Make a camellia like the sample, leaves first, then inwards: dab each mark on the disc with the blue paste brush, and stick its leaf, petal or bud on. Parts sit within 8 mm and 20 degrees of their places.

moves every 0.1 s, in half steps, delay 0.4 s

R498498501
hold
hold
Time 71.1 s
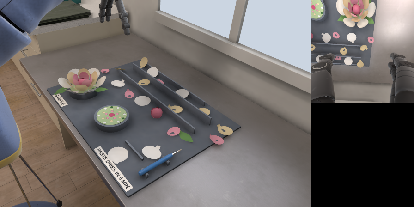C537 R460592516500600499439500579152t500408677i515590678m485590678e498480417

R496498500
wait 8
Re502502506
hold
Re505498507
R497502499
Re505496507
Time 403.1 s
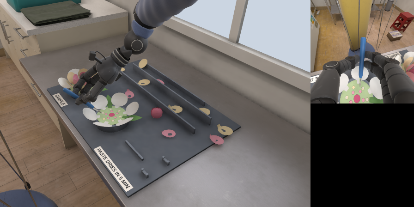C537 R440624424429567478470499595009t500483676i515514678m485514678e519506353

R496506502
R499500503
R505490502
R510482504
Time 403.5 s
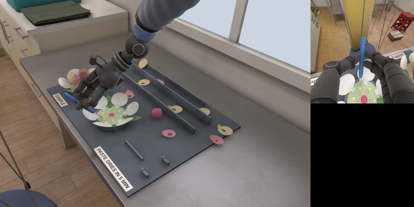C537 R441624419429566478470499595009t500483676i515514678m485514678e518504350

R513488505t500510496i500493498m500493498
R513498505
R508502503
hold
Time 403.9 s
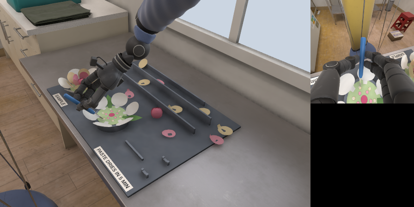C537 R442625419429566478470499595009t500483676i515514678m485514678e518504351

hold
hold
R497502499
R497508499
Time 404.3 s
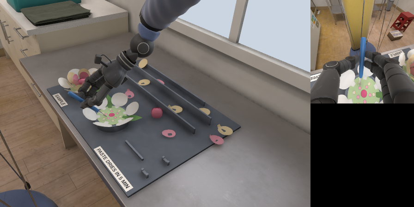C537 R445624420429566478470499595009t500483676i515515679m485514679e519503351

hold
R500500500
R511490500
R522482500
R528488499
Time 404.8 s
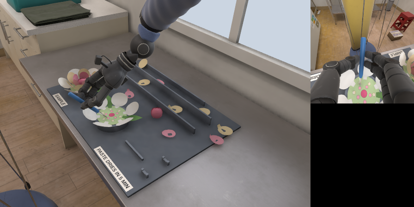C537 R445625420429566478470499595009t500483676i515515679m485514679e519504351

R525498503
R514506503
R504510500
hold
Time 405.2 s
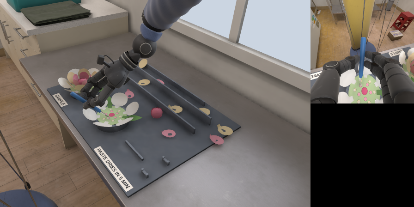C537 R448624420429567478470499595009t500483676i515515679m485514679e519503351

R496498502
R499488513
R502482527
R504488537
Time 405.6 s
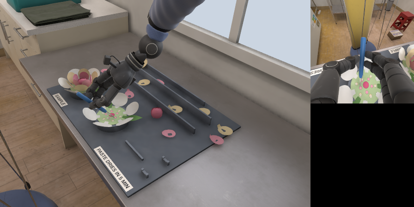C537 R451625421428566478470499595009t500483676i515515679m485514679e519503352

R504500535
R500508522
R498508505
R497504497
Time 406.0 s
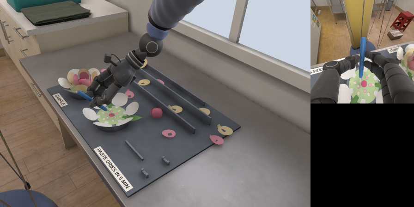C537 R452624424429566478470499595009t500483676i515515679m485514679e519503353

R495498498i500492497m500492497
R484490504
R473484509
R468488511
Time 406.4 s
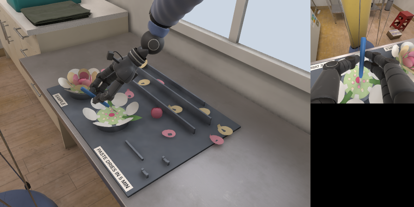C537 R453625429429566478470499595009t500483676i515515679m485514679e519506357

R471498509
R481506506e502504514
R492510501
R497506499500500500500
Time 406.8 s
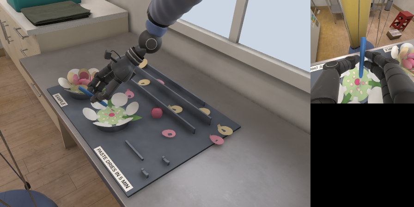C537 R451624429429566478470499595009t500483676i515515679m485514679e519506358

R497498497
R488488492
R481484484
R476490479
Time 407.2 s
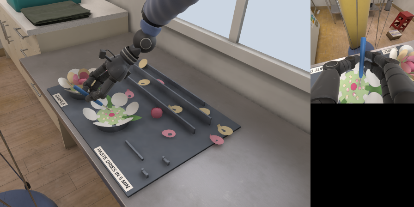C537 R447625431429566478469499595009t500483676i515515679m485514679e519507360

R476498479
R486506486
R496510495
R498506501
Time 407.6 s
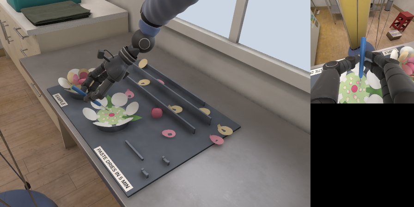C537 R445624429429566478469499595009t500483676i515515679m485514679e519506358

R500498500
R507488497
R517482495
R524488495
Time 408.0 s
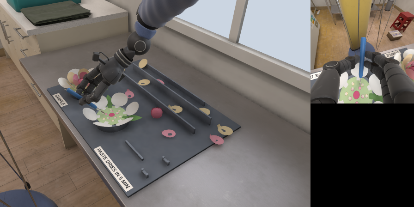C537 R442625426429566478469499595009t500483676i515515679m485514679e519506356

R522500495
R512508497
R502510499
hold
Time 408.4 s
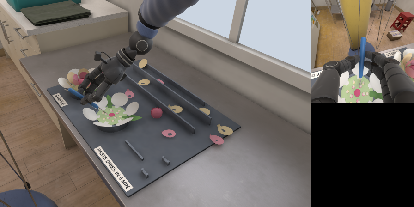C537 R444624426429566478469499595009t500483676i515515679m485514679e519505355

R498498501
R497488499
R497482499
R497488499
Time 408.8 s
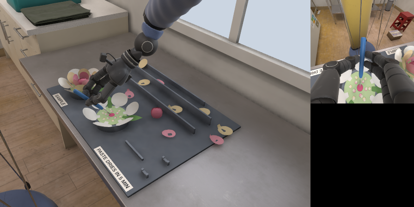C537 R448625425428566478470499595009t500483676i515515679m485514679e519505355

hold
R496488500
R498476501
R497480499
